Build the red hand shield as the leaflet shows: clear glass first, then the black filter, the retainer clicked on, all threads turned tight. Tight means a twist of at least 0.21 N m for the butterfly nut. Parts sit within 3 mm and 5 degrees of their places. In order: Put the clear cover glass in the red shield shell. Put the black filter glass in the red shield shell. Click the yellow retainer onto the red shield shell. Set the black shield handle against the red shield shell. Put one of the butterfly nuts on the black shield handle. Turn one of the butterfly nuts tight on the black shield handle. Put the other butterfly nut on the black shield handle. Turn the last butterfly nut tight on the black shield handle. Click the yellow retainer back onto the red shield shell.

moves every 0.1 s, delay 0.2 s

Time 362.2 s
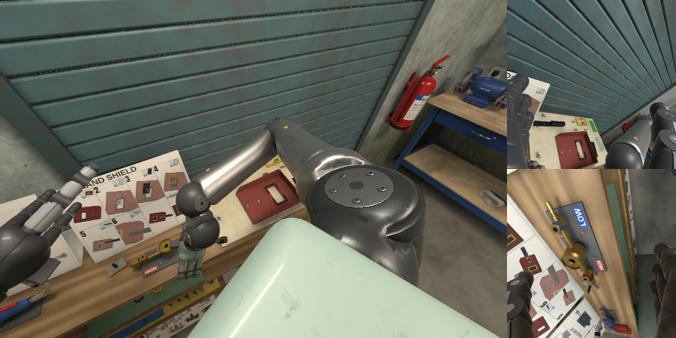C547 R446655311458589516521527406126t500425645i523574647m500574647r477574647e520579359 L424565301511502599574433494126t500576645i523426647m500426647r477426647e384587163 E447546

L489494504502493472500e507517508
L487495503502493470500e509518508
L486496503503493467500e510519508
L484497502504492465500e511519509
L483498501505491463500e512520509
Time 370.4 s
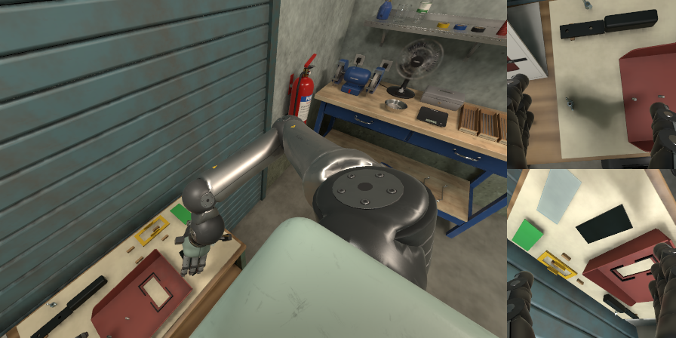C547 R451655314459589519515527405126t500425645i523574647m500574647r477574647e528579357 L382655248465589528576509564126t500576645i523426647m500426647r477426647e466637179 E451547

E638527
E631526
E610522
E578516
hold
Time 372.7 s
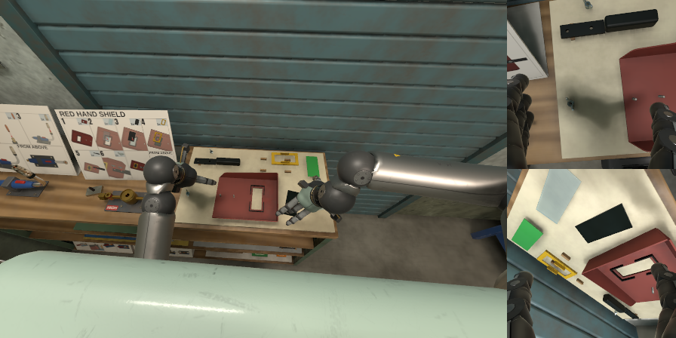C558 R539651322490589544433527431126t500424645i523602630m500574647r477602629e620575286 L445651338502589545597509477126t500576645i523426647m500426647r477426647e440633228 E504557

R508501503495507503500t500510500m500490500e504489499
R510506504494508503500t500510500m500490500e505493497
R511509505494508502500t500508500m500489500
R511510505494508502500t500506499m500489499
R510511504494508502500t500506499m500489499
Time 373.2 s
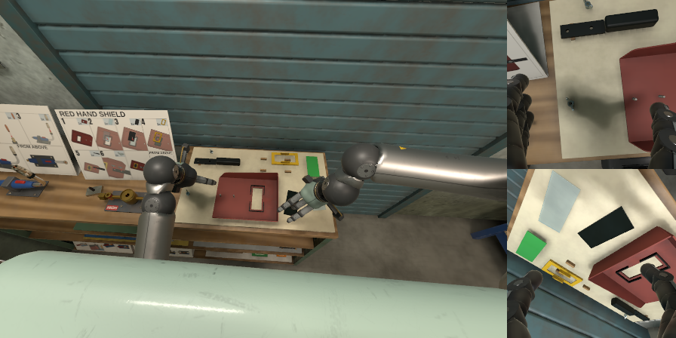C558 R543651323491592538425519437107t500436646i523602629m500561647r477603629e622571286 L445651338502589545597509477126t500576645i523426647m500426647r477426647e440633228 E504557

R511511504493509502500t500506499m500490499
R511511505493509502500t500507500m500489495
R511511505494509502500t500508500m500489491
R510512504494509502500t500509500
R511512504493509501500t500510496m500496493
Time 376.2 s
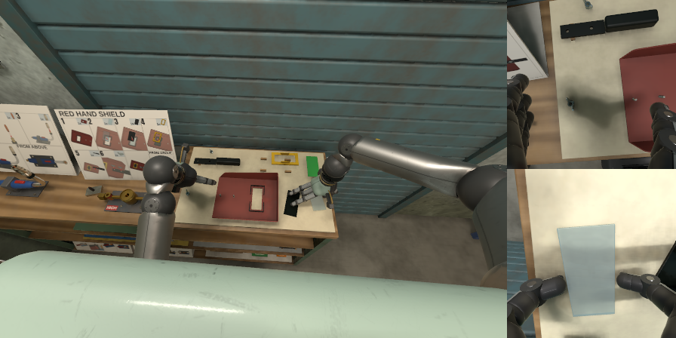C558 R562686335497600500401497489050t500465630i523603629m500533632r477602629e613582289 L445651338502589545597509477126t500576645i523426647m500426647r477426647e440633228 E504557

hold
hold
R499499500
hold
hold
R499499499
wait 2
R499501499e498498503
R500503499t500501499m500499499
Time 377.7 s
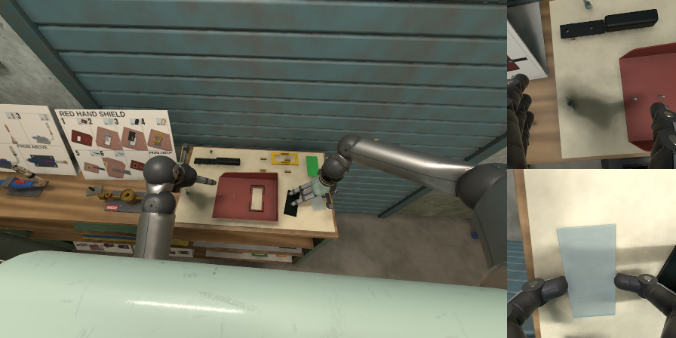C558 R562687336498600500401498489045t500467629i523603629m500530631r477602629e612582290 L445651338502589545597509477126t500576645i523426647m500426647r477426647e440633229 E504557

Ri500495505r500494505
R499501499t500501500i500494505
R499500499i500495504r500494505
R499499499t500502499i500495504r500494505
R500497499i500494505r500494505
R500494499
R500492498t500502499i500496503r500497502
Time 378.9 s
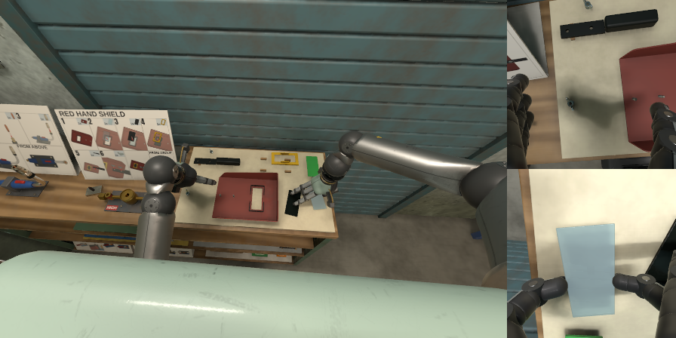C558 R562684335497600500401497489044t500467629i523591639m500528631r477593636e613580290 L445651338502589545597509477126t500576645i523426647m500426647r477426647e440633228 E504557

R499488499
R498477499
R491469499500501500500e501485506
R480466497e495479514
R465475495500502500500e484479523
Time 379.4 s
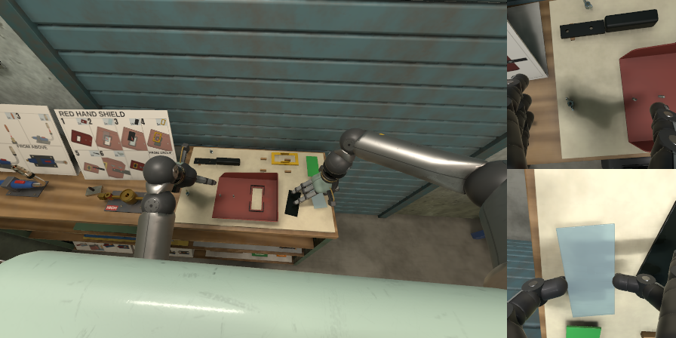C558 R562679335497600500401497489044t500467629i523592638m500528631r477590639e614578290 L445651338502589545597509477126t500576645i523426647m500426647r477426647e440633228 E504557

R454488493499503500500e474485527
R448495493499504500500e466492528
R448497493500504500500e463497525
R448499493500503500500e459497524
R449499493500503500500e458498521
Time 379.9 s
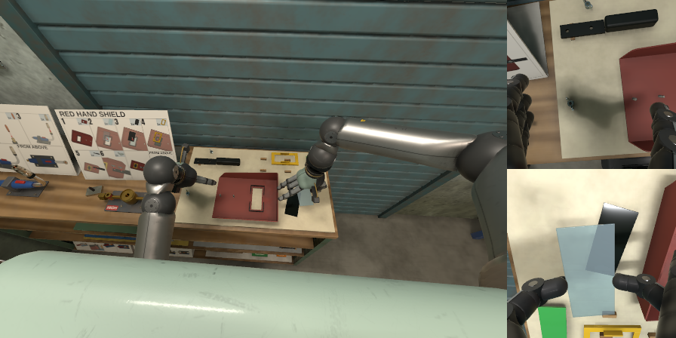C558 R543669333497600499400497494044t500467629i523592638m500528631r477590639e605570301 L445651338502589545597509477126t500576645i523426647m500426647r477426647e440633228 E504557

R448499493500504500500e456502518
R448499492500504500500e454498517
R448499492500504500500e453497514
R450499493501504500500e455502509
R453502493501503501500e457506505
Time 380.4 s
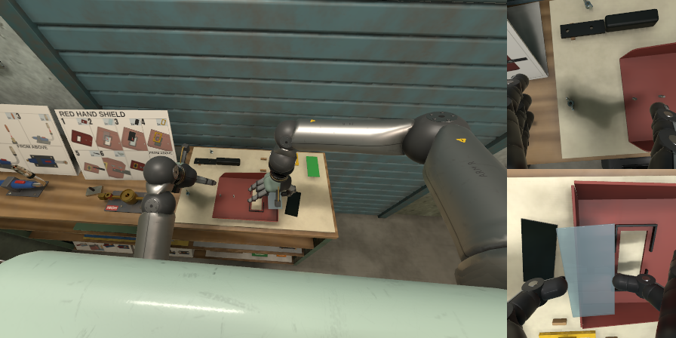C558 R515669329497600499400497501044t500467629i523592638m500528631r477590639e582569312 L445651338502589545597509477126t500576645i523426647m500426647r477426647e440633228 E504557

R457505493500502501500
R471511495500502500500
R485517497
R495513499
R500505499
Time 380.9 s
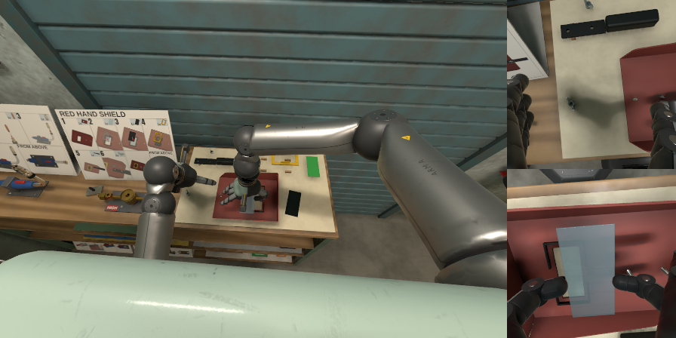C558 R492672326497600499400498506044t500467629i523592638m500528631r477590639e561572314 L445652338502589545597509477126t500576645i523426647m500426647r477426647e441633228 E504557

hold
hold
hold
hold
hold
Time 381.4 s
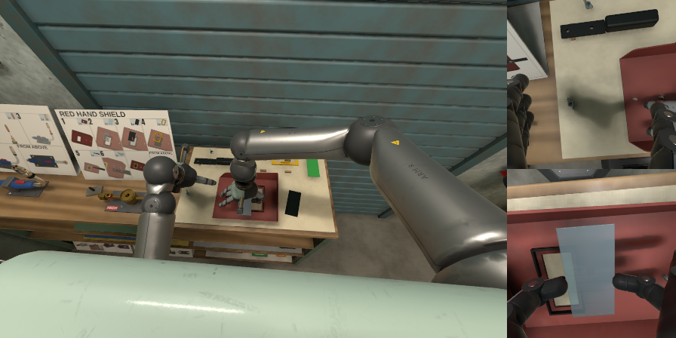C558 R490675326497600500400497506044t500467629i523592638m500528631r477590639e558574313 L445652338502589545597509477126t500576645i523426647m500426647r477426647e440633228 E504557

hold
R502499499
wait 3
R512501507
R524504515
R529509517
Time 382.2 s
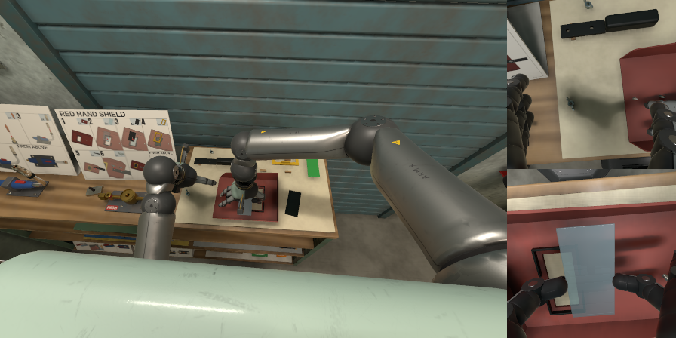C558 R490675326497600500400497506044t500467629i523592638m500528631r477590639e559574313 L445652338502589545597509477126t500576645i523426647m500426647r477426647e441633228 E504557

R525513514
R514514508
R505513502
R500509499
hold
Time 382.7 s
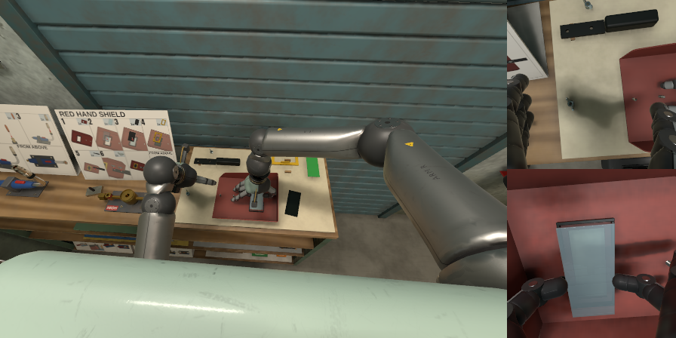C558 R501681333497600500400497507044t500467629i523592638m500528631r477590639e566576313 L445652338502589545597509477126t500576645i523426647m500426647r477426647e440633228 E504557

R500499499
hold
Rm500498499r500501499
Ri500504497m500498500
R501500500m500499500r500502498
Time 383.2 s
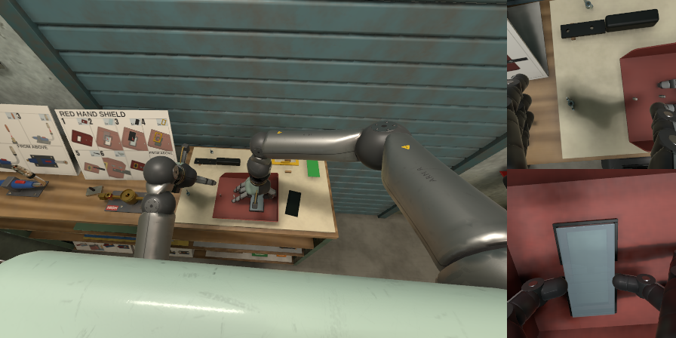C558 R502683333497600500400497506044t500467629i523592638m500528631r477590639e566577312 L445652338502589545597509477126t500576645i523426647m500426647r477426647e440633228 E504557

R501502500t500501500i500505496r500503498
R500503499t500503500m500497500r500503498
R500502498500500501500i500505496r500503498
R501502499500500502500r500502498
R501502499r500502498
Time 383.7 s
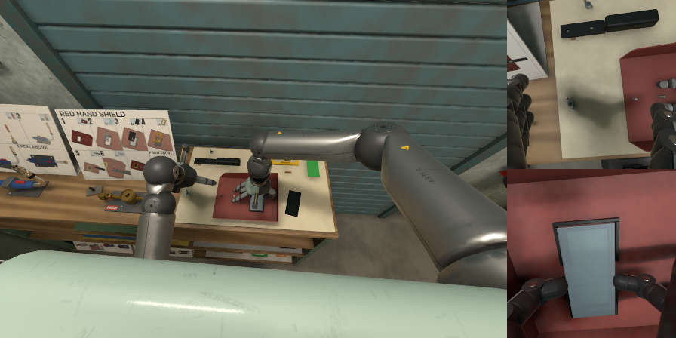C558 R502684334497600500400497506044t500468629i523594637m500529631r477592637e565577312 L445652338502589545597509477126t500576645i523426647m500426647r477426647e440633228 E504557

R501502499t500502499r500502498
Rr500502499
hold
Ri500503498
hold
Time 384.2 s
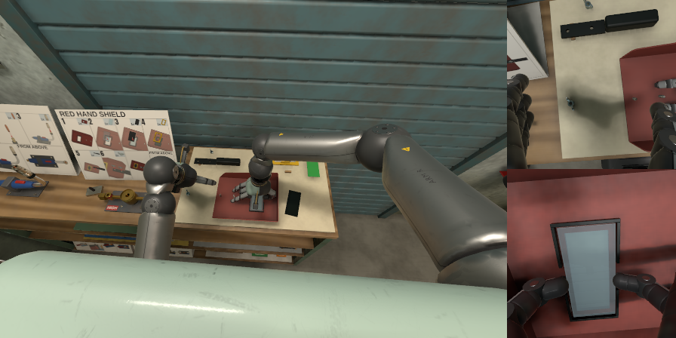C558 R502685334495600500400495506044t500468629i523596635m500529632r477596634e566578312 L445652338502589545597509477126t500576645i523426647m500426647r477426647e440633228 E504557

Rt500501500m500497499
Ri500499501m500499500
Rt500499500m500501500
hold
Rt500498500m500502500
Rt500498500
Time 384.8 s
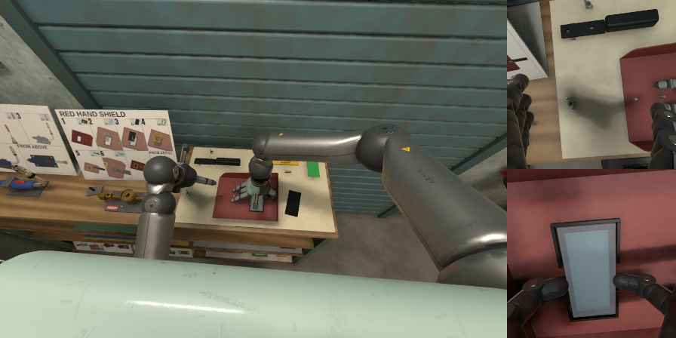C558 R502685334495600500400496506044t500468629i523597634m500529631r477596635e567578312 L445652338502589545597509477126t500576645i523426647m500426647r477426647e440633228 E504557

Rt500496501m500504500
hold
Rt500496502
hold
Rt500496502m500501501
Rm500500501
R501498499t500495504m500502503r500501499
R501494499t500494505i500503498m500503504r500503497
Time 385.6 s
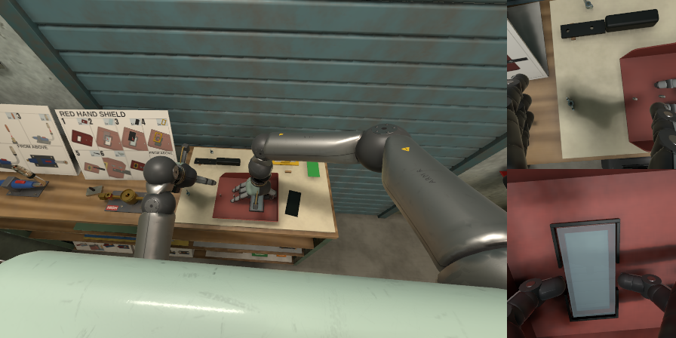C558 R502685334496600500400496506052t500464630i523597634m500534631r477596635e566578312 L445652338502589545597509477126t500576645i523426647m500426647r477426647e441633228 E504557

R501490499t500495505i500504496m500502504r500505496
R500484499t500499502i500504496r500505496
R500481499t500502500r500504497
R501487499t500503499m500499500
Rt500503499
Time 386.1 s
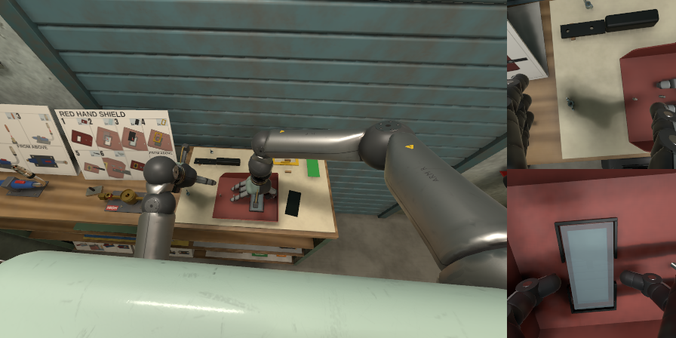C558 R502681333496600500400496506061t500459635i523597634m500537636r477600631e568576312 L445652338502589545597509477126t500576645i523426647m500426647r477426647e440633228 E504557

hold
Ri500504497
Rt500501500
Rt500512504i500495504m500498505r500489509
Rt500529510i500466519m500488513r500459524
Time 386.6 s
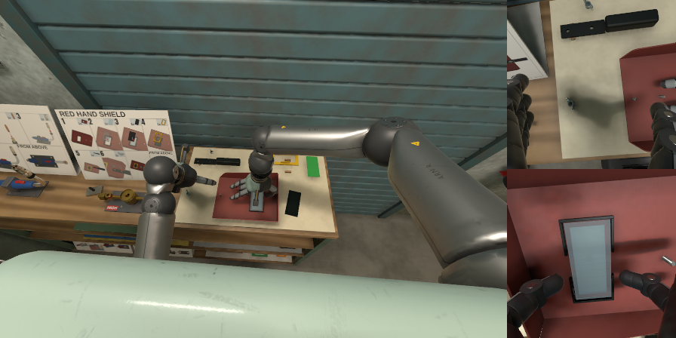C558 R502678334496600500400496506056t500462634i523598634m500536636r477602629e569575313 L445652338502589545597509477126t500576645i523426647m500426647r477426647e440633228 E504557

R500499499t500548508i500436524m500482517r500431527
Rt500560496i500426517m500476513r500424517
Rt500555486i500445506m500480506r500448506
Rt500538485m500488501r500472499
Rt500523487r500488499
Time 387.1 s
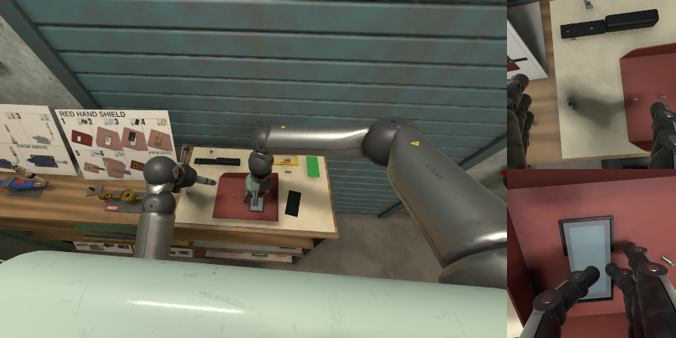C558 R502678334496600500400496506000t500509645i523534657m500521655r477532658e568575313 L445652338502589545597509477126t500576645i523426647m500426647r477426647e440633228 E504557

Rt500513491i500488496m500483496r500488496
Rt500501497i500487485m500475484r500487485
Rt500486500i500491467m500477466r500489466
Rt500481501i500503459m500482456r500502458
Rt500480502i500509468m500486461r500509468
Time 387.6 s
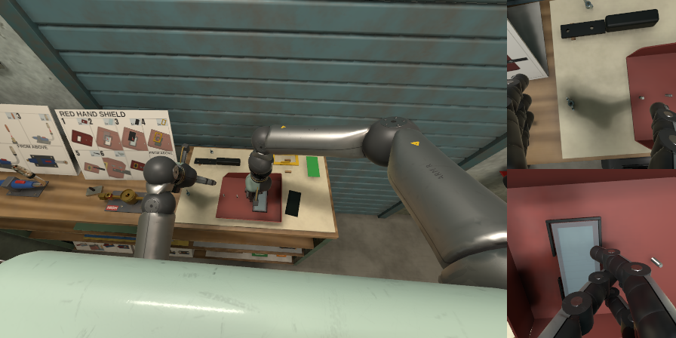C558 R502678334496600500400496506000t500519643i523504647m500527653r477504648e568575313 L445652338502589545597509477126t500576645i523426647m500426647r477426647e440633228 E504557

Rt500482504m500486469
Rt500491501
Rt500496500i500502498m500500497r500502498
R501497499t500499500m500499499r500501499
R505488498t500501500e505490503
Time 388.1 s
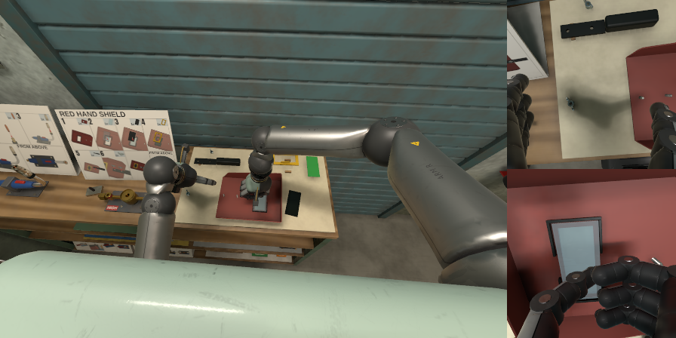C558 R502678334496600500400496506000t500500643i523510609m500514610r477510609e568575313 L445652338502589545597509477126t500576645i523426647m500426647r477426647e440633228 E504557

R509479498500502500500t500500501m500499499
R513481497500510502500
R516489497500519504500
R518495496500525505500t500500501m500499500
R517497496500526506500t500501501
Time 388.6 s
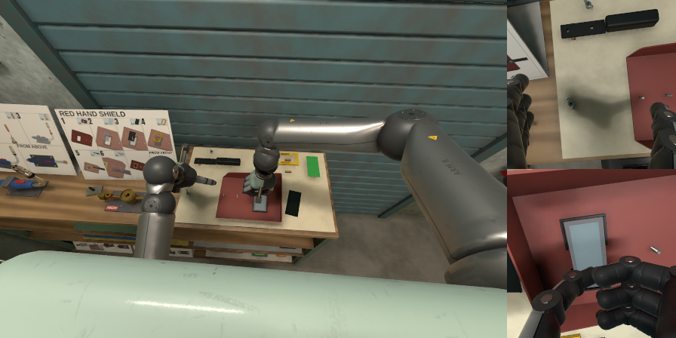C558 R506671333494600500402494516000t500499644i523511608m500512609r477511608e574570313 L445651338502589545597509477126t500576645i523426647m500426647r477426647e441633228 E504557

R516498496499526506500m500499500
R516499496498526506500
R516499496497526507500
R516499497497526507500e529505484
R517499497497526506500
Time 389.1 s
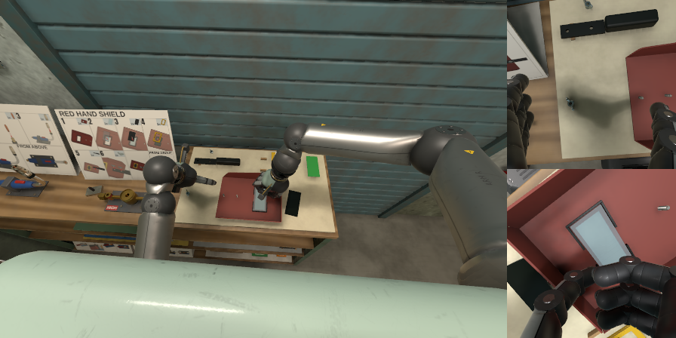C558 R514670332484599503422485561000t500500645i523511608m500511609r477511608e591575307 L445651338502589545597509477126t500576645i523426647m500426647r477426647e440633228 E504557

R516499497496525506500
R516500496496525507500
R516499496495525507500
R516499496495525507500
R515500497494525508500
